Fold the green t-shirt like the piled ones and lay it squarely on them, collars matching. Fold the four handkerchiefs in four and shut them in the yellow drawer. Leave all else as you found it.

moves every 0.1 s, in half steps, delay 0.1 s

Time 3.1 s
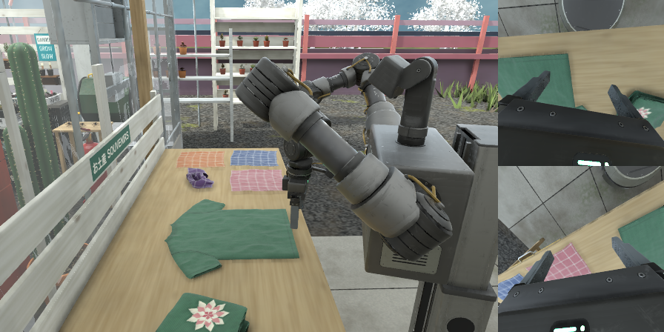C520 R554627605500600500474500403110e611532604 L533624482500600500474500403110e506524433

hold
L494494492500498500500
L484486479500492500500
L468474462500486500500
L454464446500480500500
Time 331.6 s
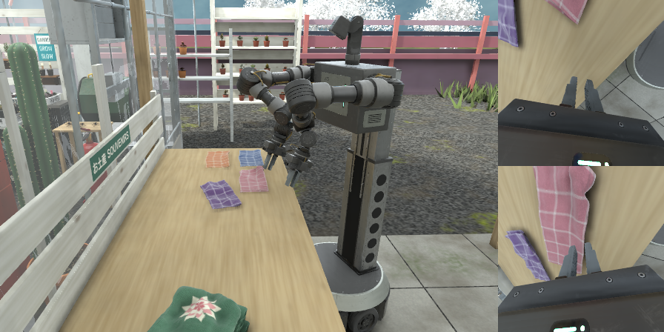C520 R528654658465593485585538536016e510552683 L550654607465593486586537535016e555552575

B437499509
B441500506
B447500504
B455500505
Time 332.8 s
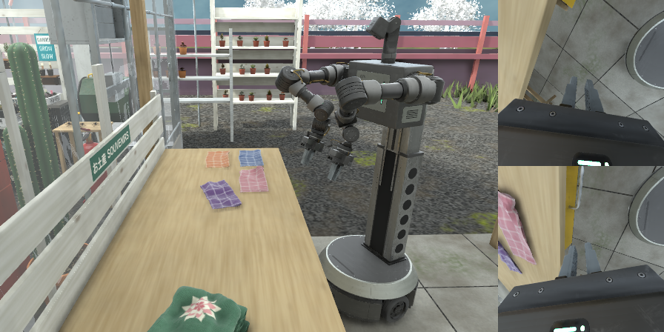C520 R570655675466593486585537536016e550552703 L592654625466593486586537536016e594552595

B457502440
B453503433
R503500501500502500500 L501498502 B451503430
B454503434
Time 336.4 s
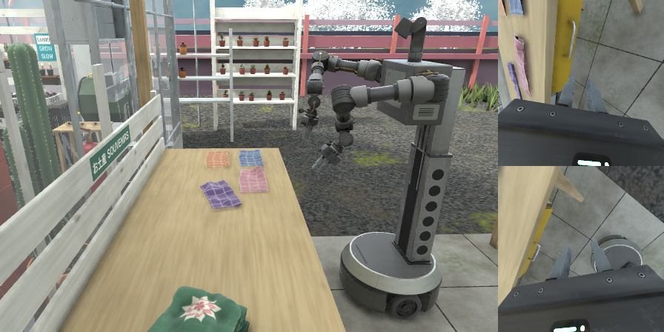C520 R581644753485599498562511578038e607540803 L583667682432573498573568503023e604572649

R463494521504470494500 L463520521500502511500e509542485
R463496521503470492500 L462524519500502511500e510540487
R461494520504468494500 L461524520500500511500e510536493
R461494520504468494505 L461526520500500511500e510534498
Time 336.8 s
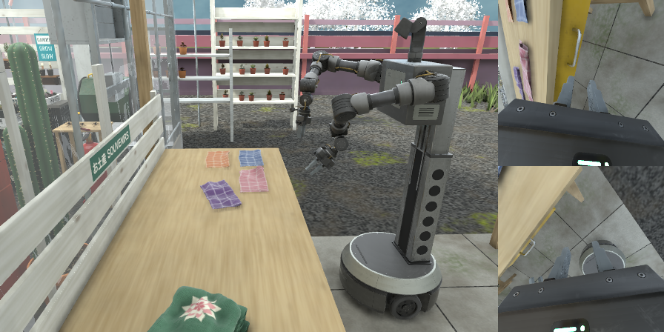C520 R573643757491600497544506590041e606540803 L576671686427568498568573502026e606580647

R460494518504468494500 L459526521500500511500e510530502
R460496518504468494503e492506482 L460526522500500511500e512530508
R457496517504468494500e488508479 L460526522500502511500e512528512
R459498516504470494500e487512475 L460526522500502511500e514528516
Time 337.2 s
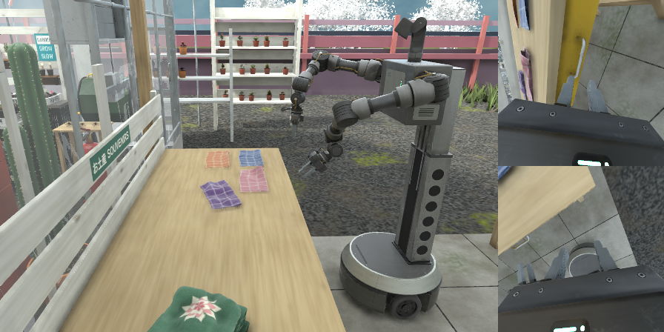C520 R565642761496600498522502597049e605540799 L567677691422562497562578502026e608586648

R464498512502474495500e489512474 L465522520500502511500e512522517
R475498509502482495500e492512482 L476516515e511516515
R489500505501490497500 L489510509e505508506
R496500502 L497502503501500502500
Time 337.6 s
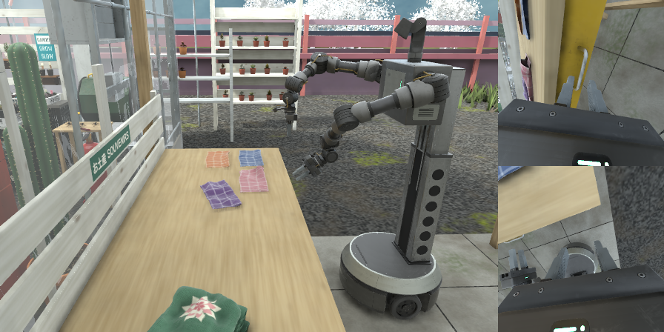C520 R558641763500600500506500600049e603542795 L560681694418558497558582502026e610590651

hold
L500498500
hold
L497502499
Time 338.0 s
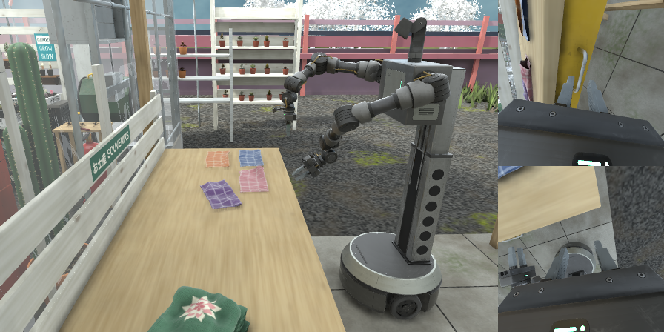C520 R558641763500600500505500600049e603542795 L560681694418557497557582502026e610590651

L496504500
L493506499e500504496
L491506500e501506493
L488506499e501506493
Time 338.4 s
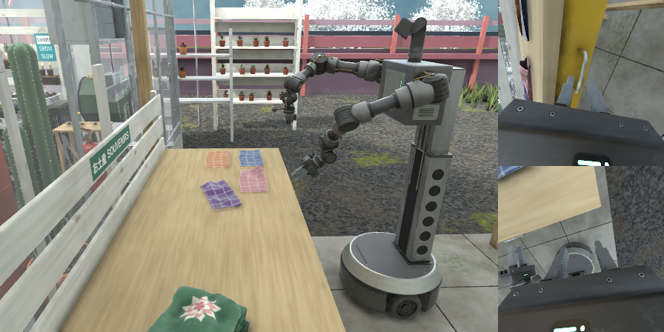C520 R558641764500600500505500600049e603542795 L559682694418557497557582502026e611591651

L491506500e502506495
L491508500e502506495
L491506500e503506497
L491506500e503506497
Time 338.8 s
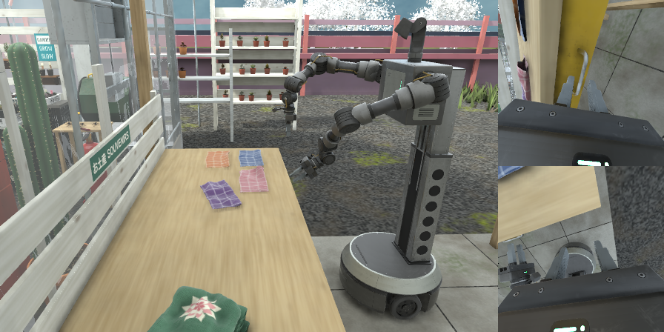C520 R558641763500600500506500600049e603542795 L557684694418557497557582502026e611593650

L491506500e503506497
L489506500e503506497
L491506500e503506497
L491506500e503506497
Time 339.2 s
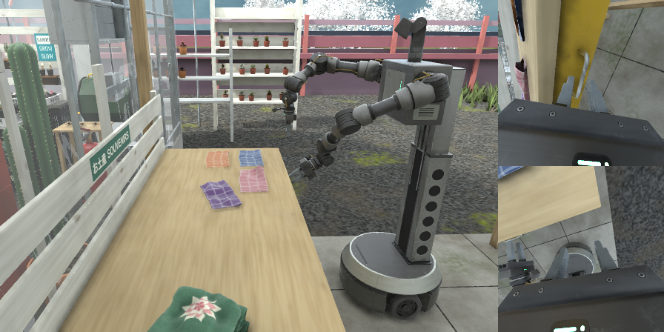C520 R558641763500600500506500600049e603542795 L555685694418557497557582502026e612594649

L491506500e503506497
L491506500e503508497
L490506498e503508497
L489506500e505508496
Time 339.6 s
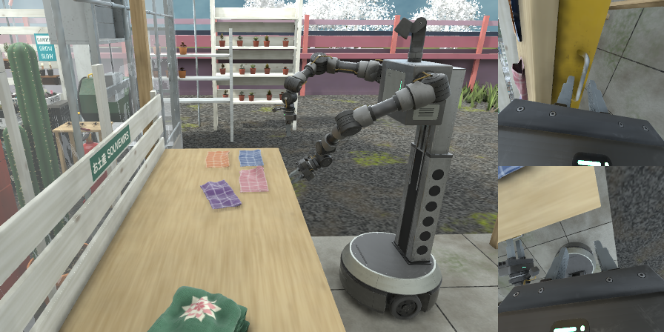C520 R558641763500600500505500600049e603542795 L553686694418557497557582502026e613596649

L489508500
L491508500
L491506500
L491504500e504508494
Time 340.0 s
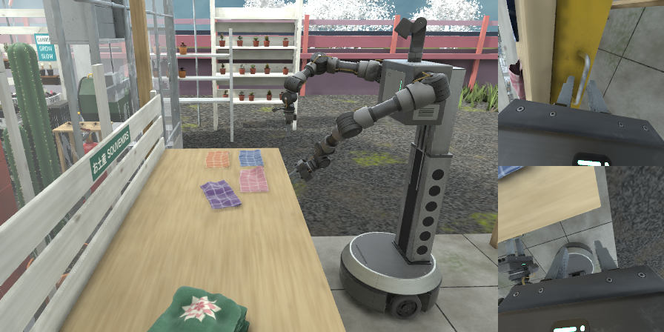C520 R558641763500600500506500600049e603542795 L551688694418557497557582502026e614598650

L496504500
hold
hold
hold
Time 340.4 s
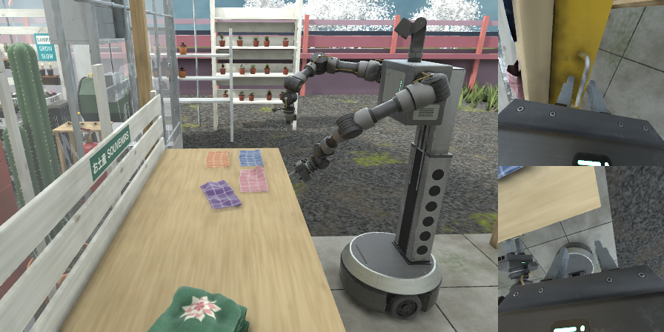C520 R558641763500600500506500600049e603542795 L550689694418557497557582502026e614599649

L498500501502500499490
L497502499502500499474
L497502497e502508490
L497502499e504510489
hold
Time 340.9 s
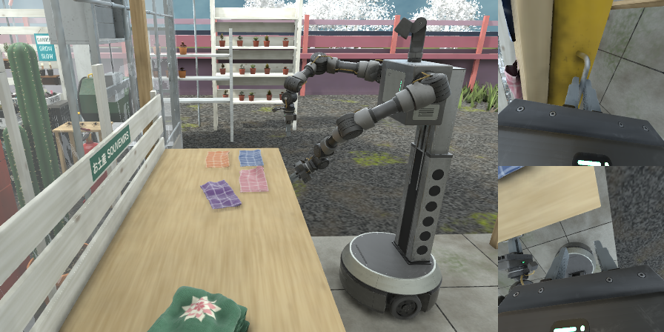C520 R558641763500600500505500600049e603542795 L550689694418558498558582502009e614600647

hold
hold
hold
L497498499
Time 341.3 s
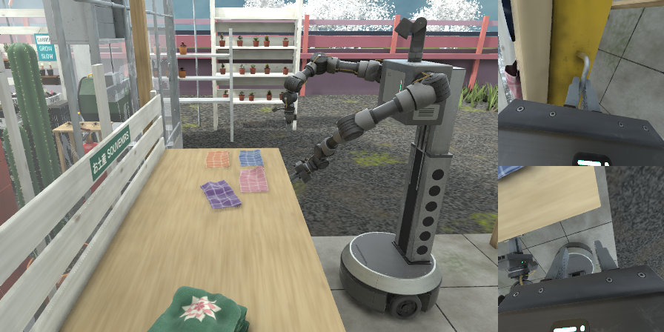C520 R558641763500600500506500600049e603542795 L550689694418558498558582502009e615600647

L500500500
L504500500
L508500499
L515500500
L522500499
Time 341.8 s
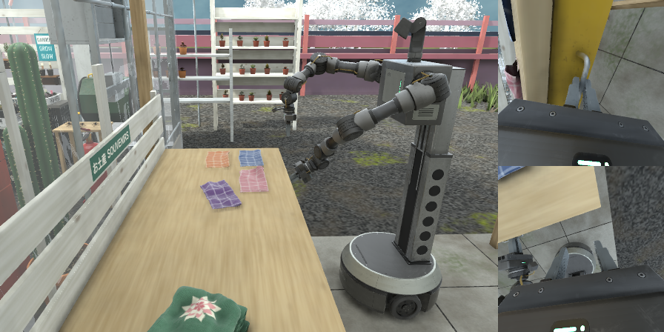C520 R558642764500600500506500600049e603542795 L550689694418557498557582502009e614600647

L530500500
L538500501
L542500501
L545500502
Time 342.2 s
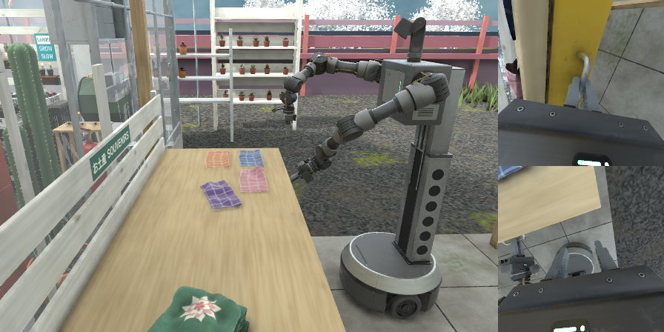C520 R558642764500600500506500600049e603542795 L554689694418557498557582502009e614600646

L550500499
L555500500
L559500500
L560500502
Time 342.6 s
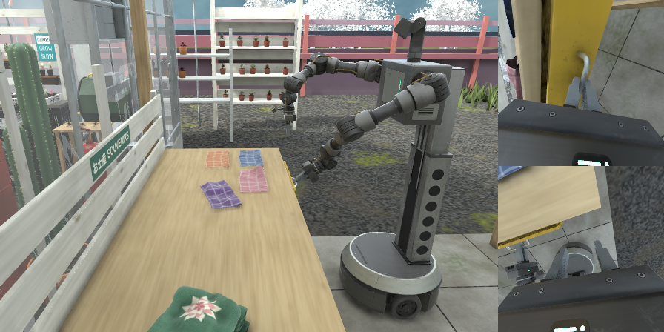C520 R558642764500600500506500600049e603542795 L563689694418557498557582502009e614601643

L562500501
L562500501
L562500501
L562500501
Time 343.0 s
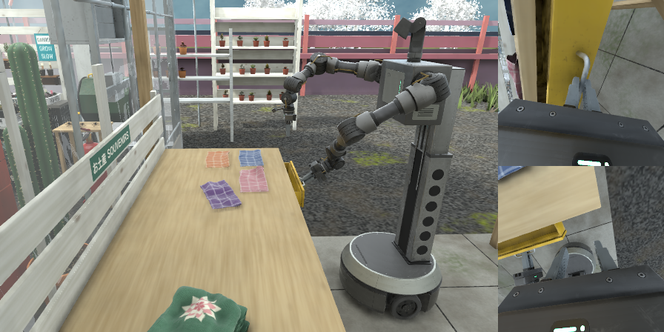C520 R558642764500600500506500600049e603542795 L572689694418557498557582502009e615603642

L562500501
L562500501
L562500501
L562500501
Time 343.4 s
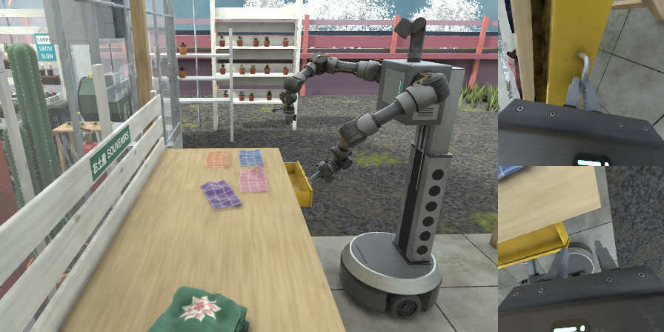C520 R558642764500600500506500600049e603542795 L582689695418557498557582502009e617606640

L557500501
L555500501
L548500500
L544500500
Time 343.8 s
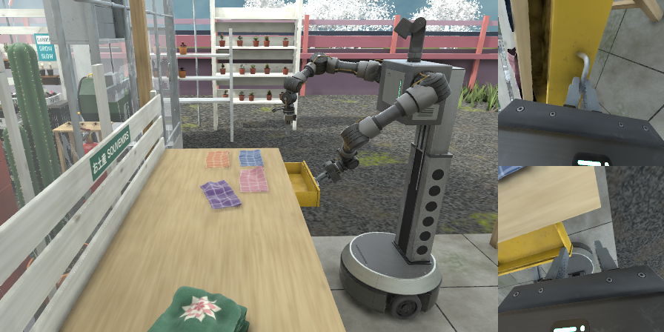C520 R558642764500600500505500600049e603542795 L591689695418557498557582502009e620610639

L538500501
L533500501
L524500500
hold
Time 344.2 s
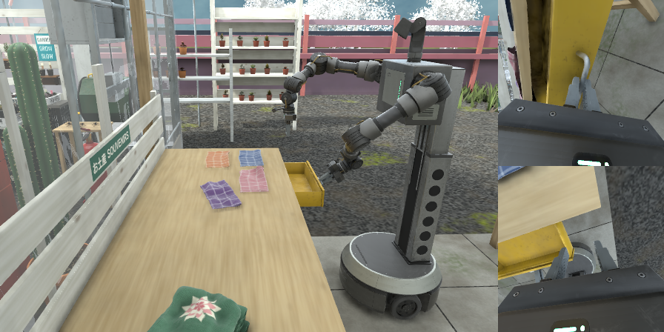C520 R558642764500600500506500600049e603542795 L595689695418557498557582502009e621611639

hold
L522500501
L530500500
L538500501
L538500501
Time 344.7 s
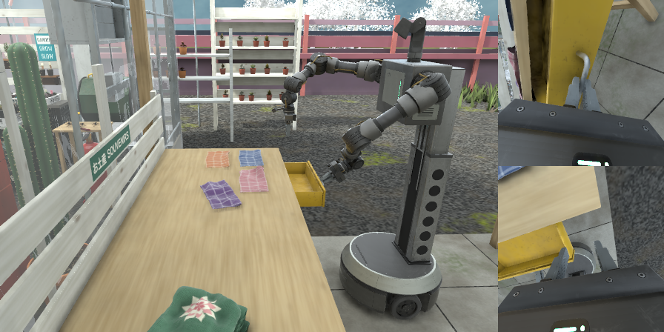C520 R558642764500600500506500600049e603542795 L597689695418557498557582502009e622612639

L542500501
L544500500
L547500501
L548500500
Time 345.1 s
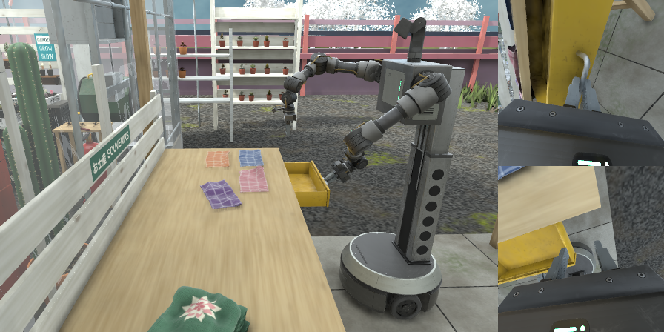C520 R558642764500600500506500600049e603542795 L602689695418557498557582502009e624615639

L548500500
L544500500
L539500500
L535500500
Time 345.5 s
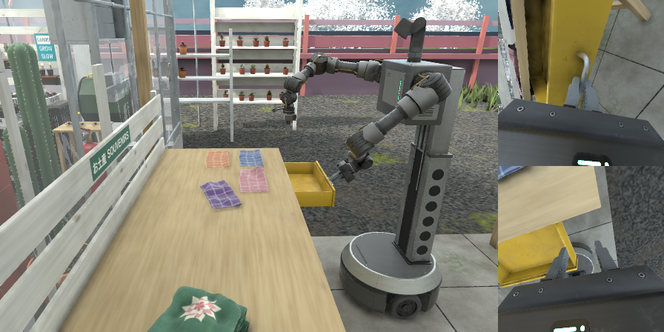C520 R558642764500600500506500600049e603542795 L609689695418557498557582502009e626618639

L529500500
hold
hold
hold
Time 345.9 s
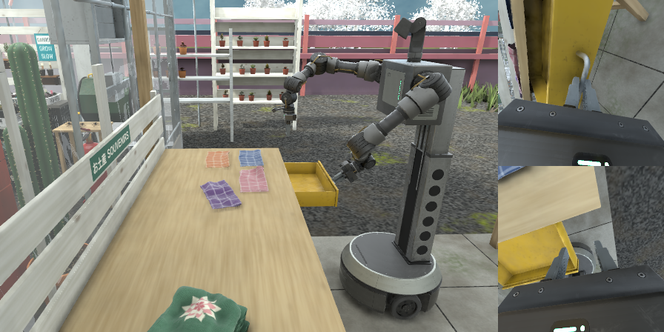C520 R558642764500600500506500600049e603542795 L611689695418557498557582502009e627618639

L517500499
L522500499
L524500500
L527500501
L527500501
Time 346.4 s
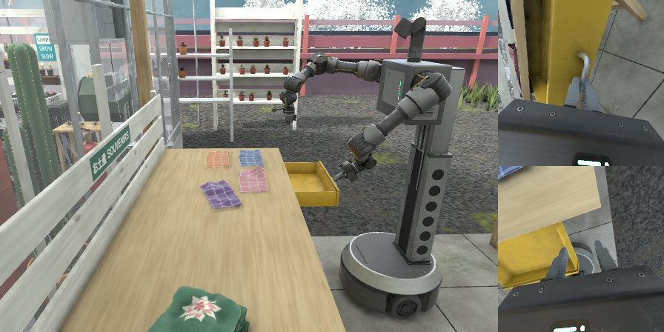C520 R558642764500600500506500600049e603542795 L613689695418557498557582502009e628619639

L527500501
L527500501
L529500500
L529500500
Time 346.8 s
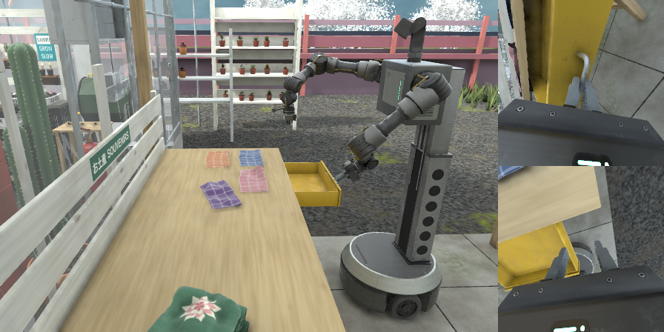C520 R558642764500600500506500600049e603542795 L616689696418557498557582502009e629620639

L527500501
L526500499
L527500501
L527500501
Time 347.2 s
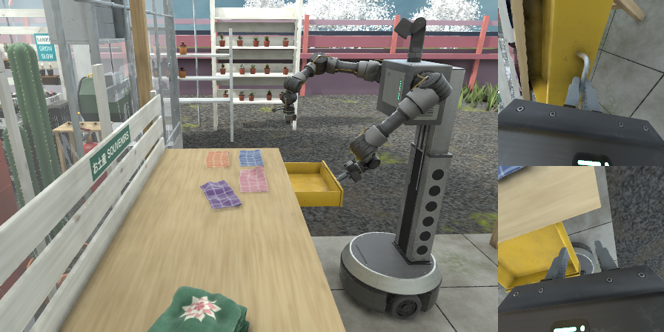C520 R558642764500600500506500600049e603542795 L618689696418557498557582502009e630621639

L527500501
L527500501
L527500501
L527500501
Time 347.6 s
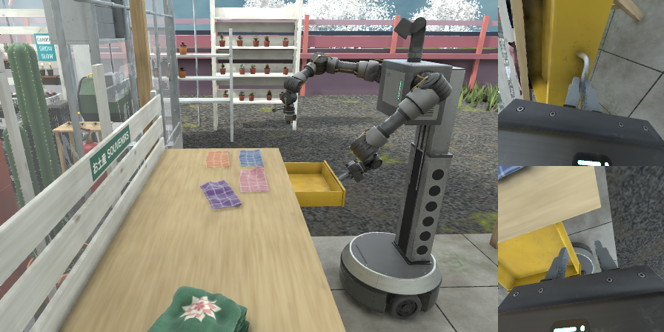C520 R558642764500600500506500600049e603542795 L621689696418557498557582502009e631622639

L527498501
L527498501
L529500500
L533498501
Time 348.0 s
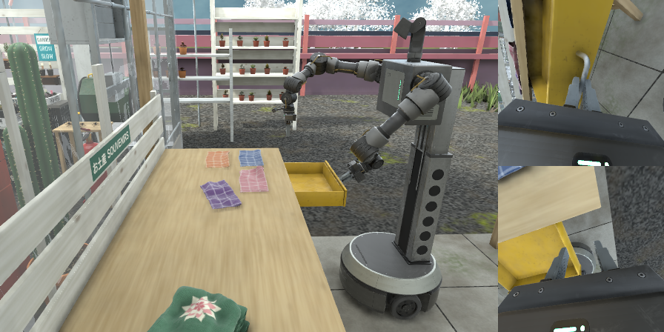C520 R558642764500600500506500600049e603542795 L622689696417556497556583502009e632623640

L504498498500500500500
L502500499501500497500
hold
hold
